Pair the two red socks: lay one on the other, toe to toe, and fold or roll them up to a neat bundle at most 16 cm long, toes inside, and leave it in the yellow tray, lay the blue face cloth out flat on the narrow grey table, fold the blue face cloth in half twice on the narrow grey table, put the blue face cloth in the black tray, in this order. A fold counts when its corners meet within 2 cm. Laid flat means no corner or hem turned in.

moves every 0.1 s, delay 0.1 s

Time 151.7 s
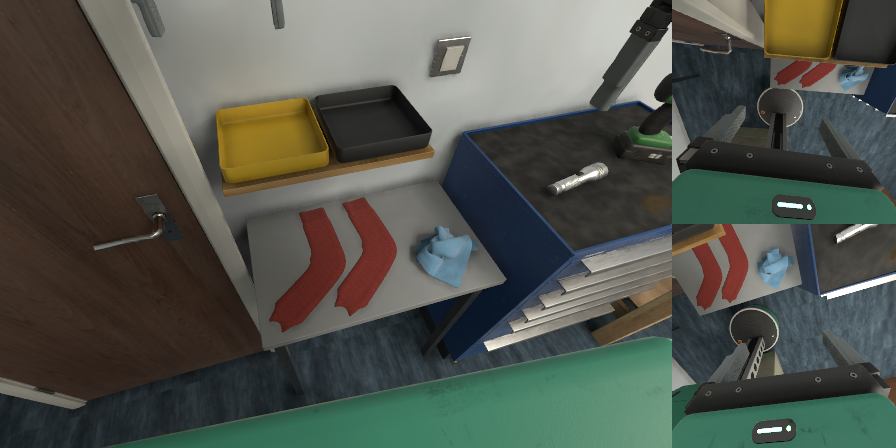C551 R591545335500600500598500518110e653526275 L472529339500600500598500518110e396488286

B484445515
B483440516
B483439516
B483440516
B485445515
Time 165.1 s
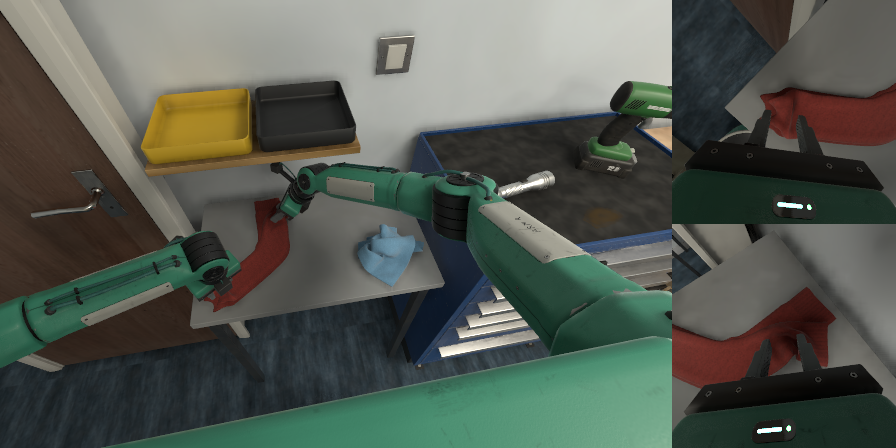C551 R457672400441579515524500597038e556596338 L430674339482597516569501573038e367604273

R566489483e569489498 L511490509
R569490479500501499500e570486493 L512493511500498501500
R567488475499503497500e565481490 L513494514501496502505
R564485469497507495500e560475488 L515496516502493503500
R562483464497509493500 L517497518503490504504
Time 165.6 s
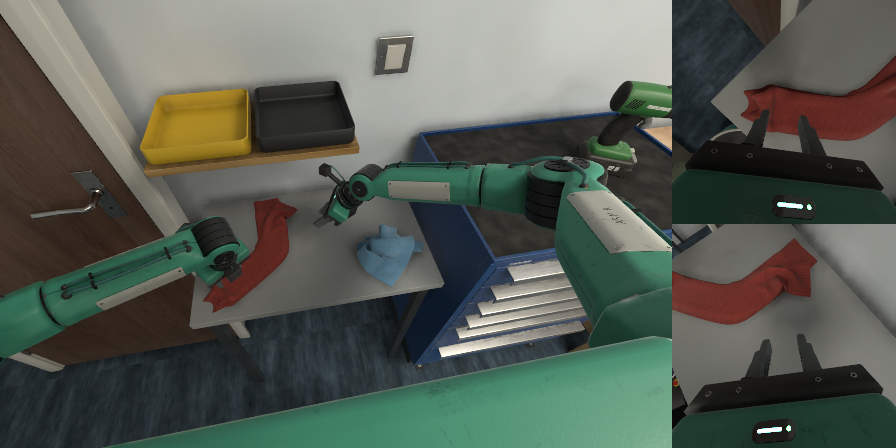C551 R491666390444581517528500596038e592587336 L435670346480597517566500575043e371604278

R559482462497510492500 L518498519504488505500
R558482461496511491500 L519499520504488505503
R558481460495512491500 L519499520504488505500e531505524
R556480459495511490500 L518500519503488504500e531503522
R552478458494510490500 L516501518503489504500e531503519
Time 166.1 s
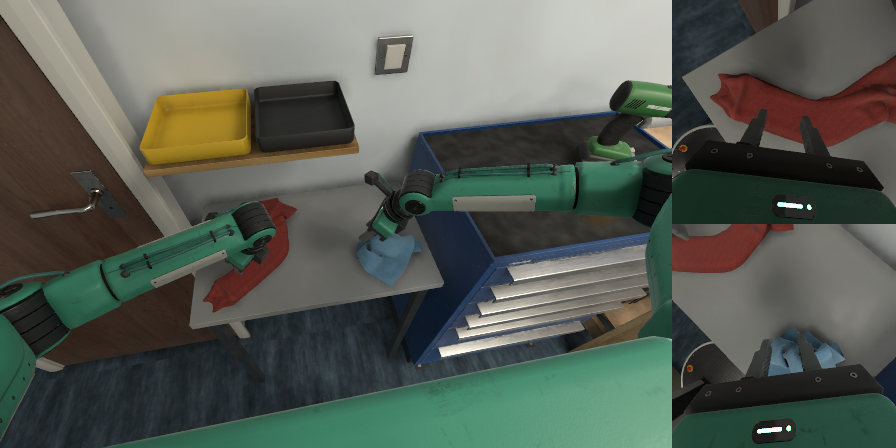C551 R522657370460589521547500588038e620573325 L444669356468593517548500588050e385607290

R549476457493510489500 L516502517503491504500
R545477458493510489500 L515503515502492504500
R540478461493509490500 L513504514502493503500
R530483470494507492500e516486483 L509502511501495502500
R520488479496505494500 L506501507501497502500
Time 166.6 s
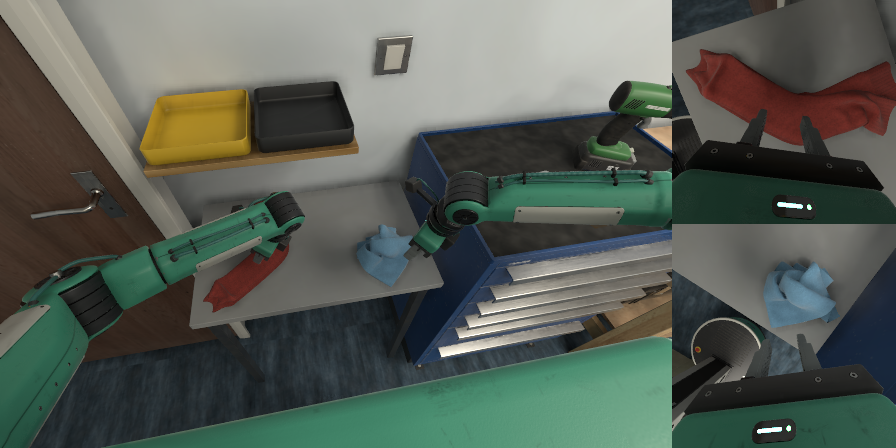C551 R546646349480597516562500579038e638564310 L452672365460590514533500594050e400610298

R509493490 L502500503
R503497496
R500499498499500499500
hold
R499499499
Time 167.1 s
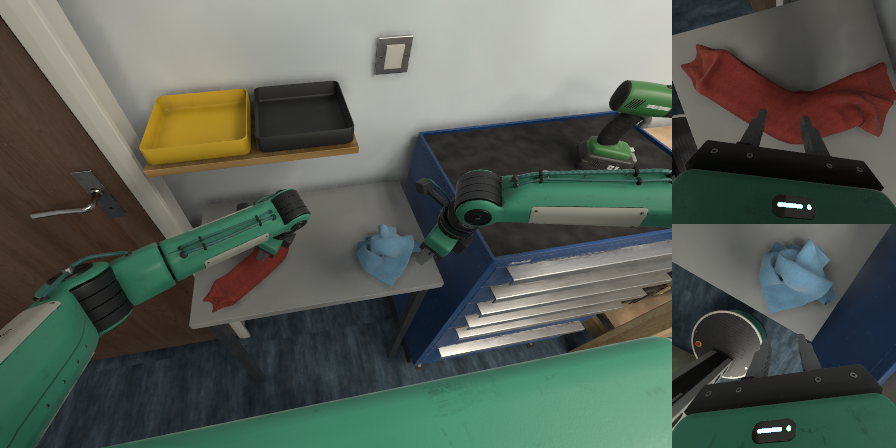C551 R550643345484598513564500577038e641561306 L453672367458590514531500595050e404610300

hold
hold
R498499499 L499500499
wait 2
R499500499 L499499499
hold
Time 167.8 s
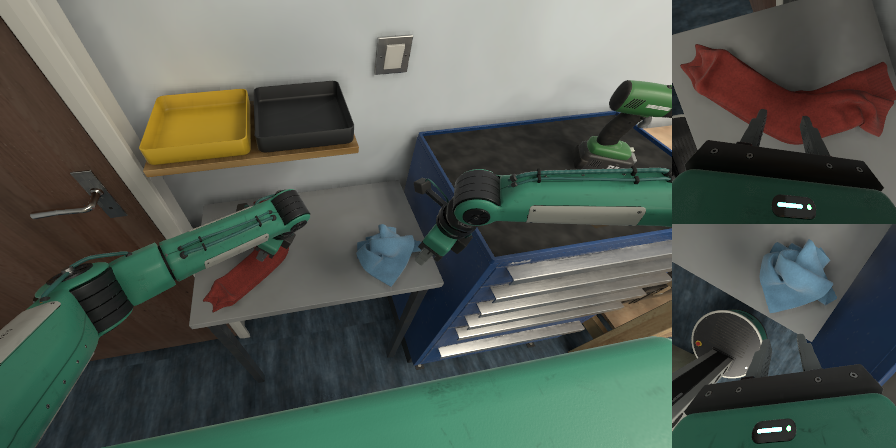C551 R550643346484598513564500577038e641561307 L453672367458590514531500595050e404610300

hold
L500504500500499500500
L501510500
L501516499
L501518499
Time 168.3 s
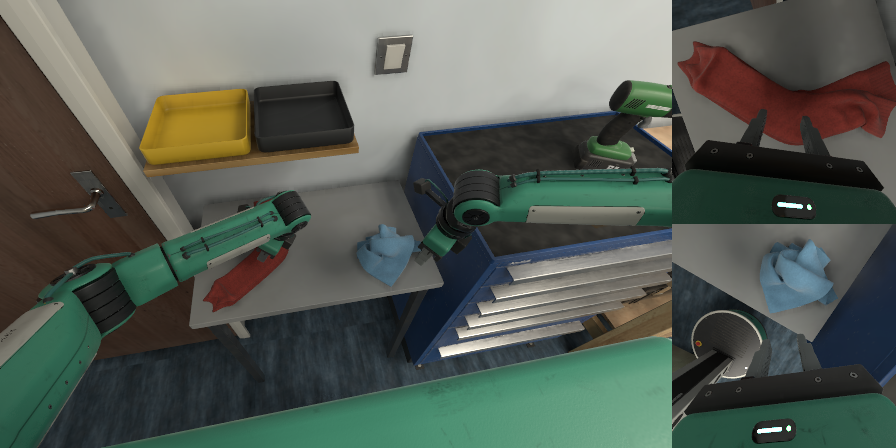C551 R550644346484598513564500577038e641561307 L454674367458590513530500595050e405611300

L500515499
L500510499e504501501
hold
L499501499
hold
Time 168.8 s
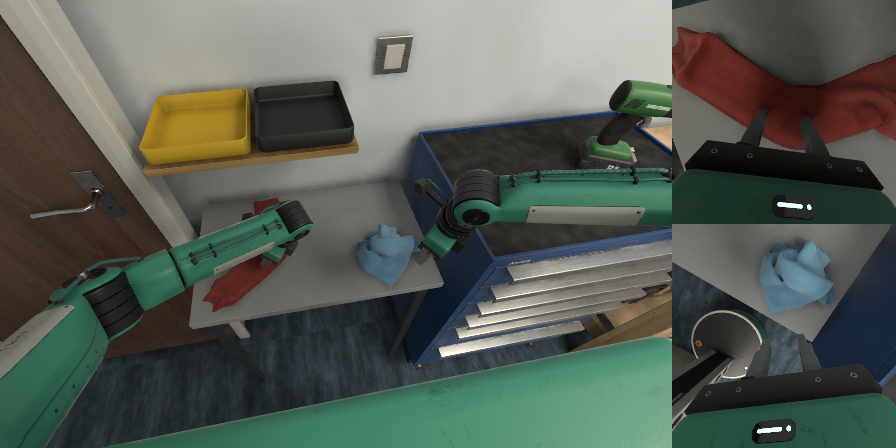C551 R550644346484598513564500577038e641561307 L454681367458590513530500595050e407612299

hold
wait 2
L499502499500499499490
L499502501
L499502502500500500490
L500502503
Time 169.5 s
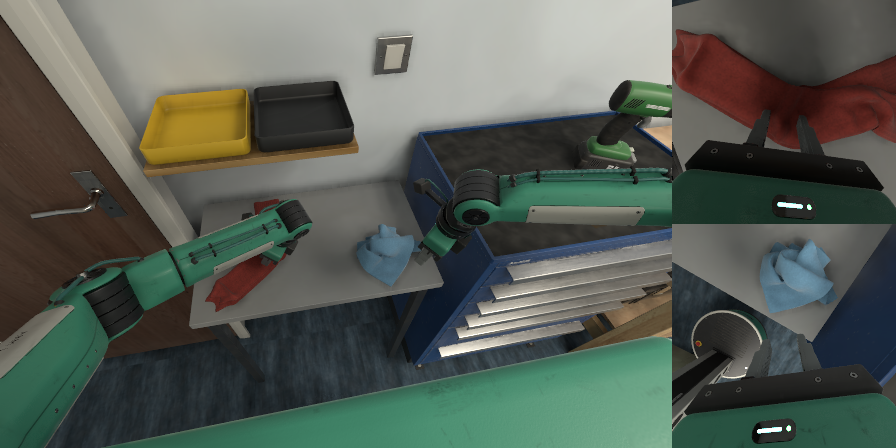C551 R550644346484598513564500577038e641561307 L454681368458590513530500595031e407612300

L500502503500500500490
L500502503
L500502503500500500490
L500502503
L500503503500500500494
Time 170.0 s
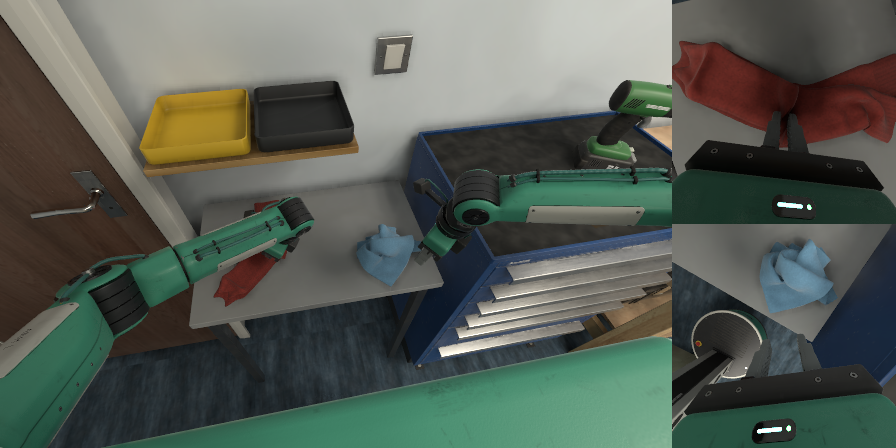C551 R550644346484598513564500577038e641561307 L455681370458590514530500595011e409612301

L500503503500500499495
L500502502
hold
L499503500
hold
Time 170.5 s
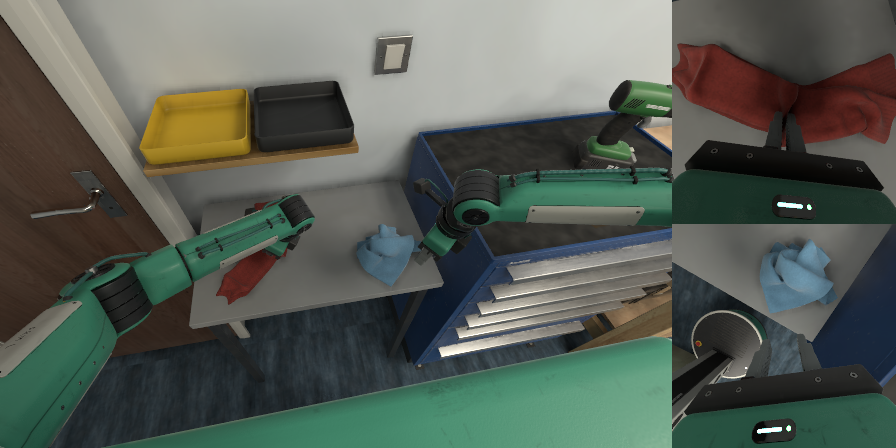C551 R550644346484598513564500577038e641561307 L455681372458590514530499595007e410612301

hold
L500499497499501500500
L503494493499503499500
L506487488500506498500
L510479484499509498500
L515471482498514498500
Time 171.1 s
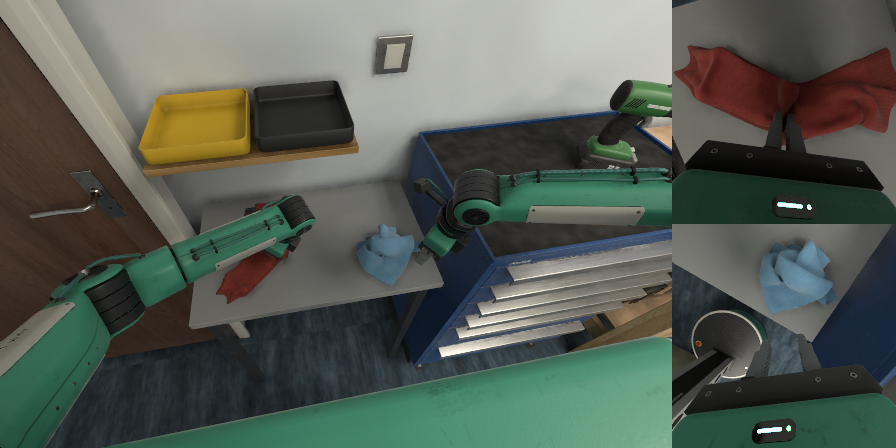C551 R550644345484598513564500577038e641561306 L457677368461591516536500593007e408611300

L521465481498518497500e487487503
L526462482497522496500
L531459484496525495500
L533458485495527495500
L533458487495527496500
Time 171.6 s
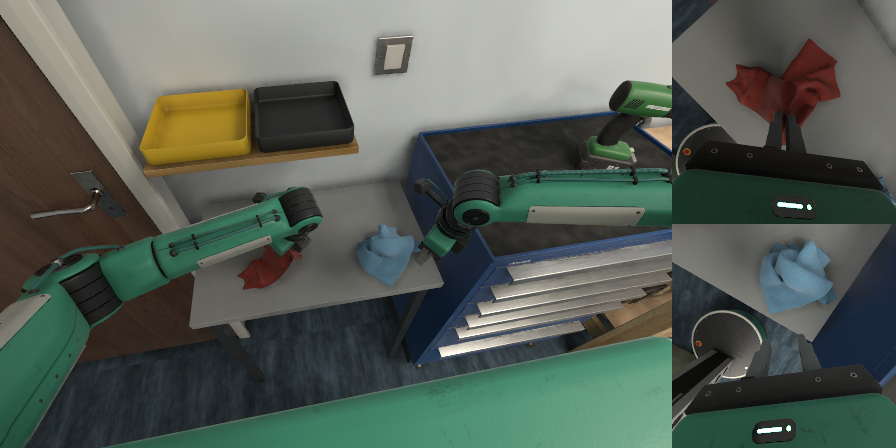C551 R550644346484598513564500577038e641561307 L471658359475594524569500573007e402606302

L532458490495525497500e505479515
L529459494496523497500e508477516
L527460497496521497500e510479515
L525462498496519498500e512480514
L521465499496516498500
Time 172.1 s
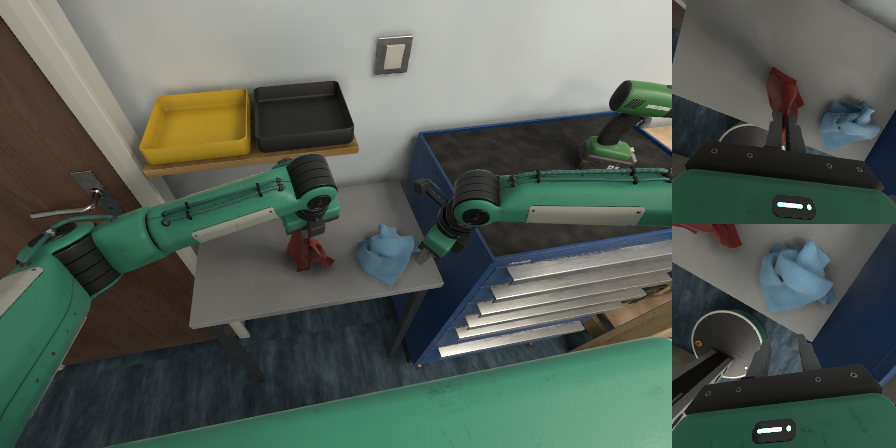C551 R550644346484598513564500577038e641561307 L487637356491597524593500537007e404595309

L517470500497513499500
L512479500498510499500
L508486499499507499500
hold
L500497499
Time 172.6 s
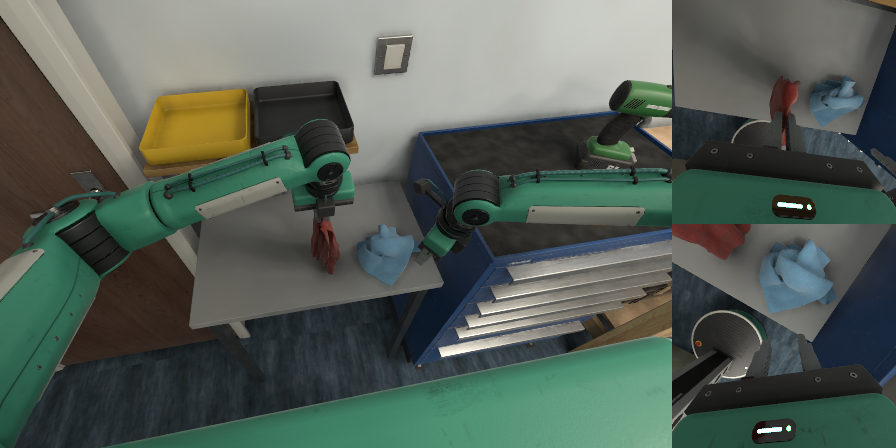C551 R549644346484598513564500577038e641561307 L495625356497598521598500518007e409588313

hold
L499499499500500500500
hold
L496501498500500499500
L491505497501500497500
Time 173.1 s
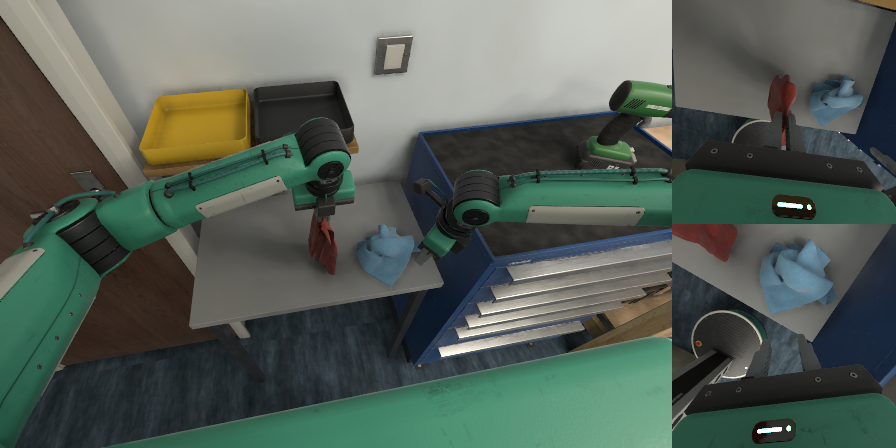C551 R549644346484598513564500577038e641561307 L494625356497598521598500518007e409588313

L482511496501500493500
L472519493502500488500
L463525492503500486500
L457528490503500486500e445520457
L454528490502501486500
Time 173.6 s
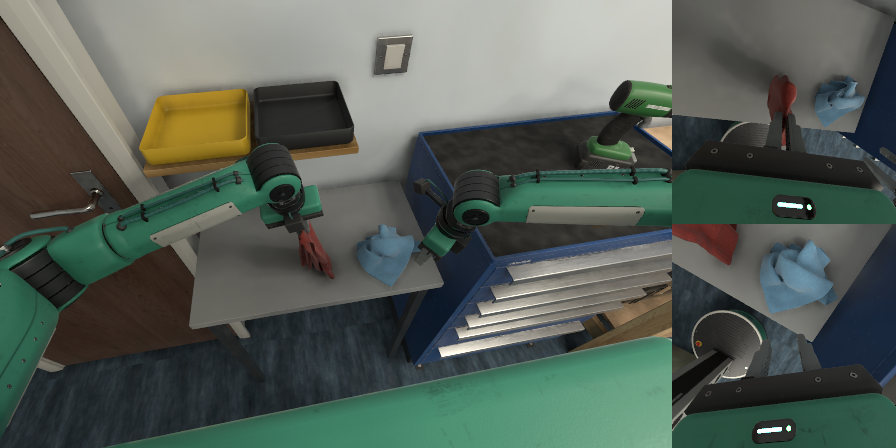C551 R550644346484598513564500577038e641561307 L481634354514596524597482518007e393596303

L451530490502501487500
L450530490502500489500
R500499499 L449531489502500490500
L451530490502500490500
L452531490502500491500
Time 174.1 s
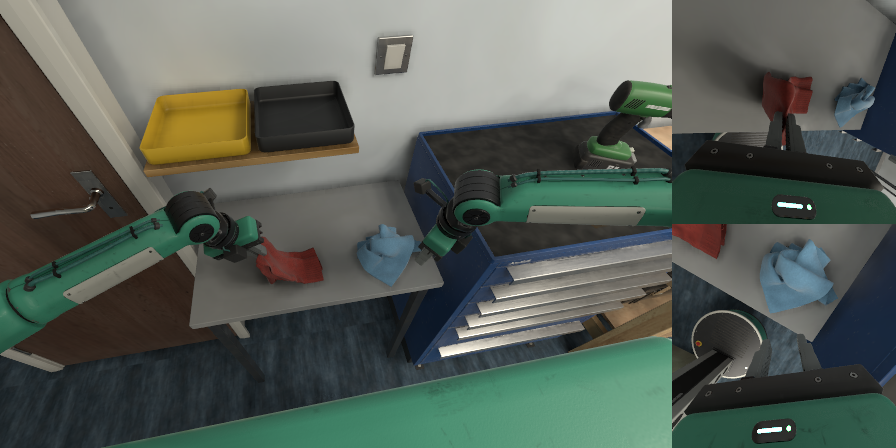C551 R550644346484598513564500577038e641561307 L455651349534590527591461516007e367603275

L455531491502500491500e476495460
L456532491501500492500
L457530491501500493500
L460528492501500493500
L466523493501500494500
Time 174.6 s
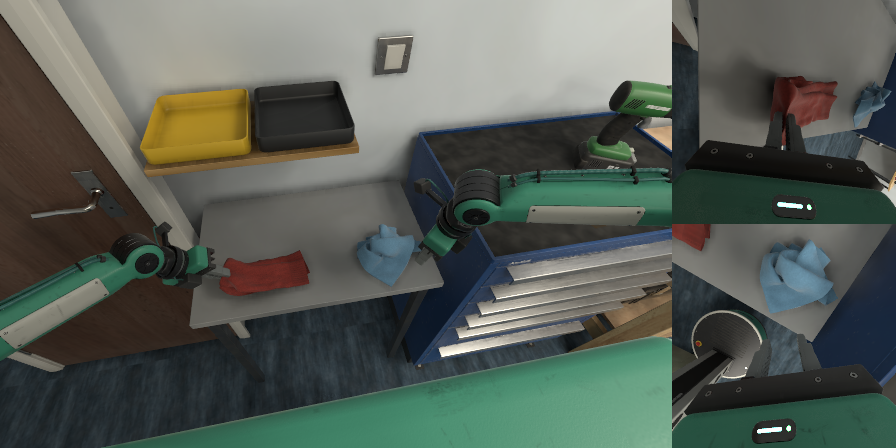C551 R550644346485598513564500577038e641561307 L431668345547583529584447515006e355601253

L470520494501500496500
L475514495501500498513
L480507495
L485497496500500503512
L489487497499500510500
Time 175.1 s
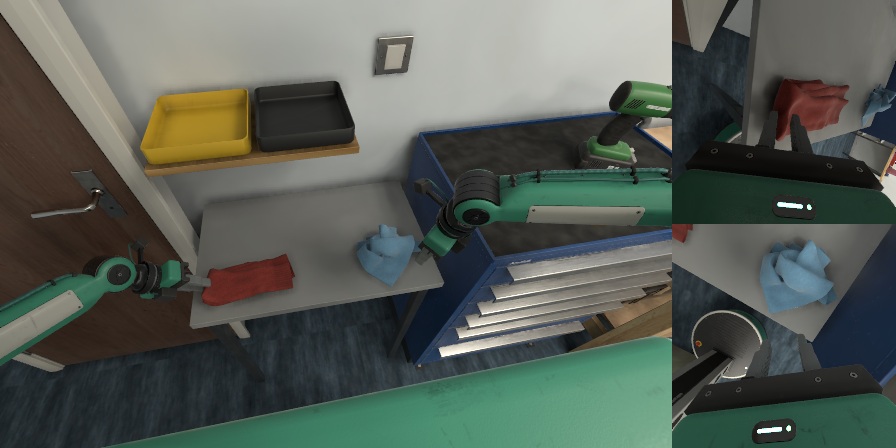C551 R550644346485598513564500577038e641561307 L417676342551580531581443514022e352600245

L497479498498499516519
L510476501499499522500
L523480503502498525520
L536486507504497526500
L545492508505497523503e530521546
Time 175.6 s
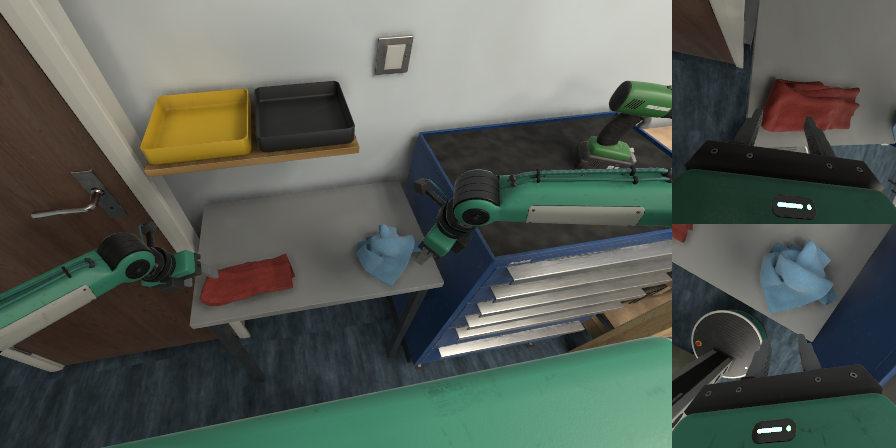C551 R550644346485598513564500577038e641561307 L422666343520593531595474516061e352597251

L548499509506498519500e535523545
L542504507506499514500
L531504504504500509500
L517503502502500505500
L507501500
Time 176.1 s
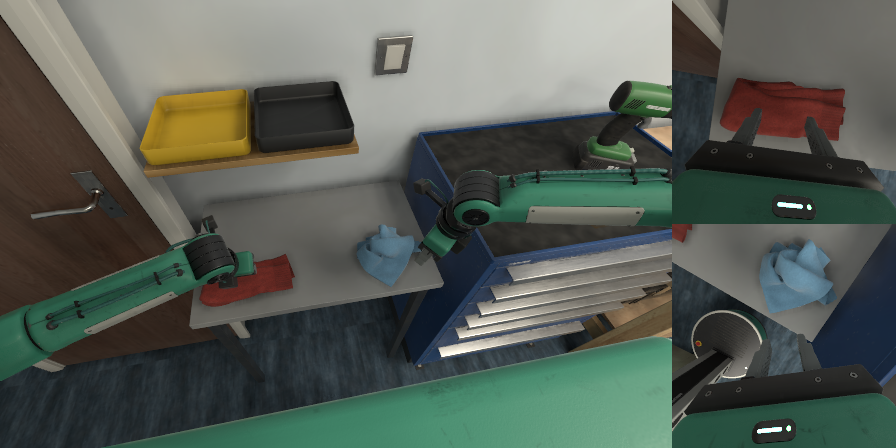C551 R550644346484598513564500577038e641562307 L442667347494592539598499518064e367608270

L502500499501500500500
hold
hold
L498504500501499500500
L496510501502497500500
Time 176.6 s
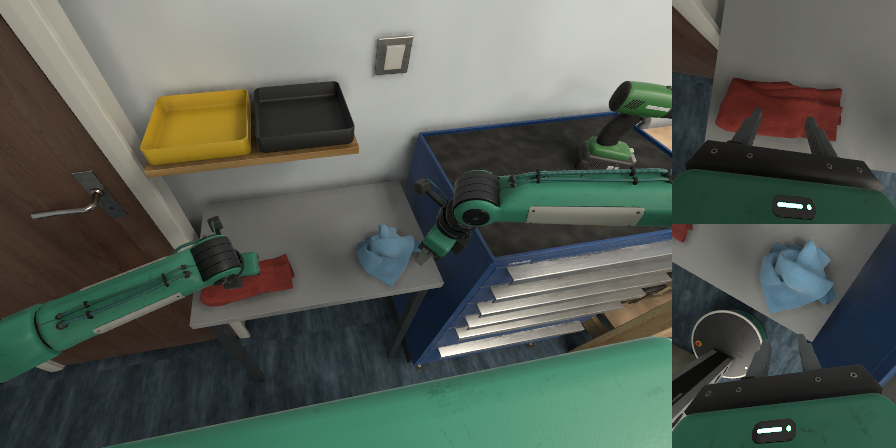C551 R550644346485598513564500577038e641562307 L443667347493591540598500518064e369609272

L494516502503496501500
L494519502504496501500
L497520500
L499517499
L500513499
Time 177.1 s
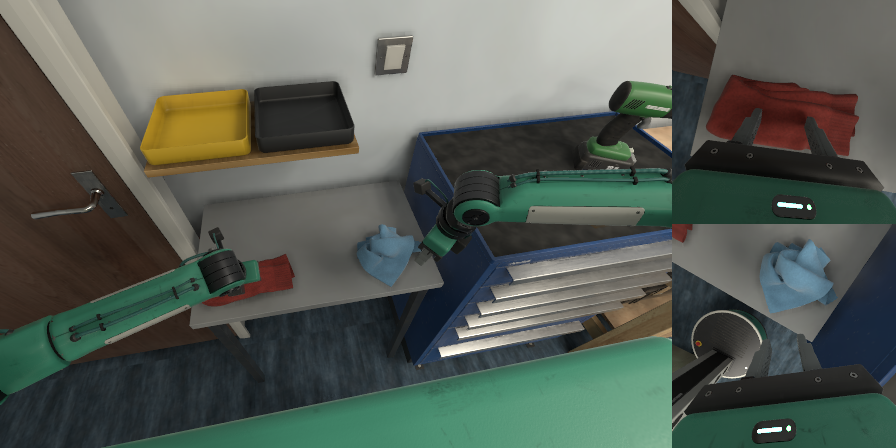C551 R550644346485598513564500577038e641562307 L441677348489589544597500523064e371613269

L500509499e502501502
L500505499
L499501500
hold
hold
hold
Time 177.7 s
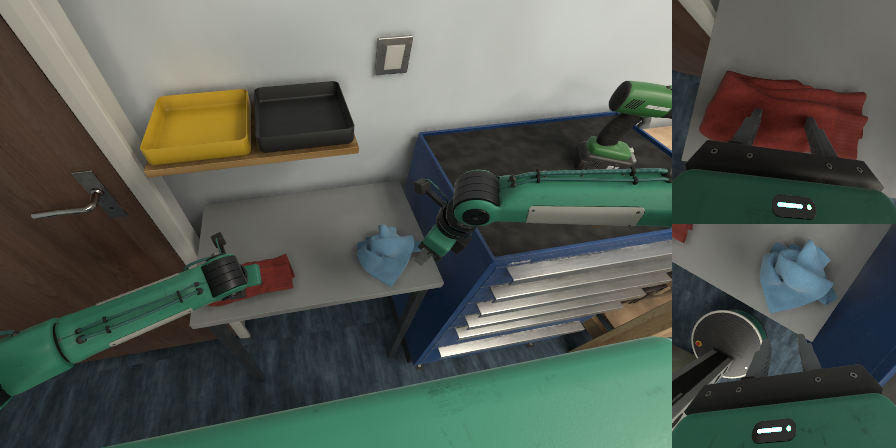C551 R550644346484598513564500577038e641562307 L441680348490589544597500523064e372614269

L500501500
L498501500500500500490
L497501499500500500490
L495501499500500500490
L495502498500500500490
L494502498500500500490
L494502498500500500490
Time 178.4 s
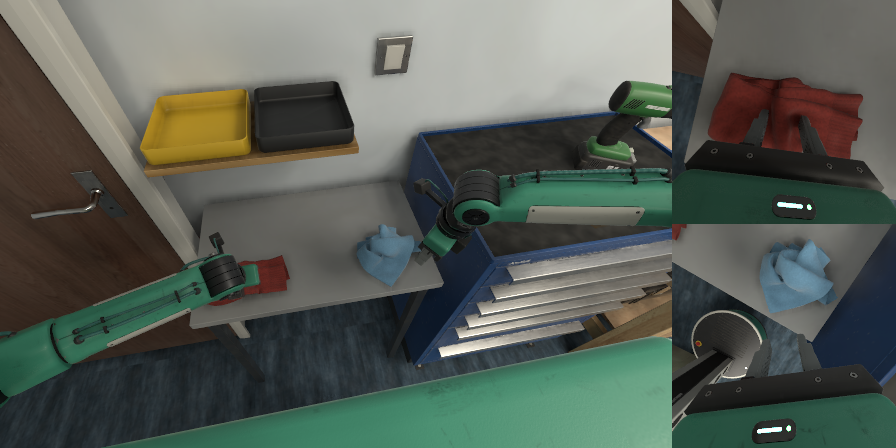C551 R550644346484598513564500577038e641562307 L440680348489589544597500523045e371614269

L494502498500500500490
L494502498500500500490
L493502498500499500490
L494502498500499500490
L495503498500500500490
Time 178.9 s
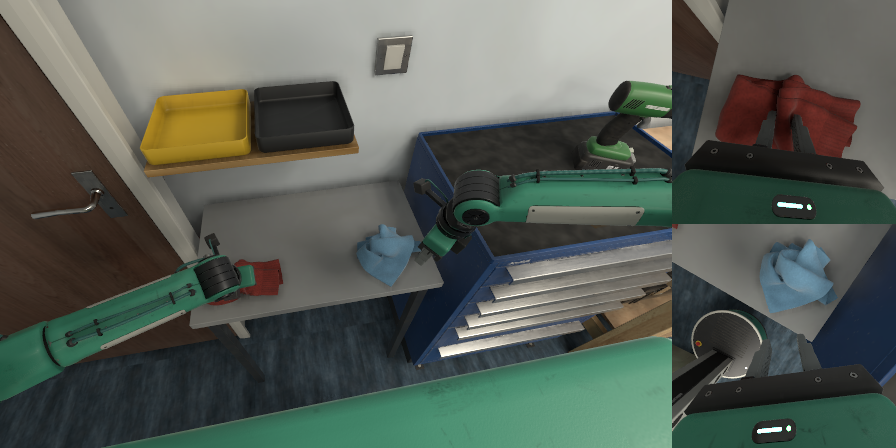C551 R550644346484598513564500577038e641562307 L437680348489589545597500523024e369613267

L497503498500500500492
L498503498499500500492
L498503499499500500494
L498503499500500500494
L498503498500500500495
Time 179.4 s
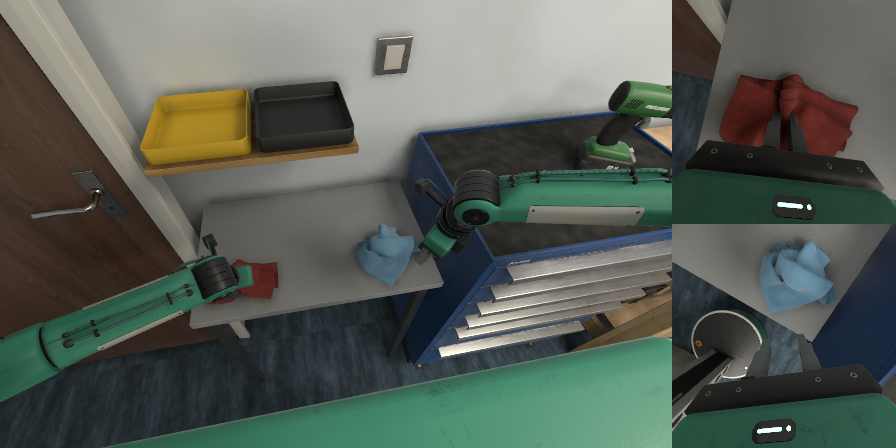C551 R550644346484598513564500577038e641562307 L436680348490589544597500523010e369613267

hold
L499503499
hold
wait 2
L498497498
R499499500500500500497 L498489498
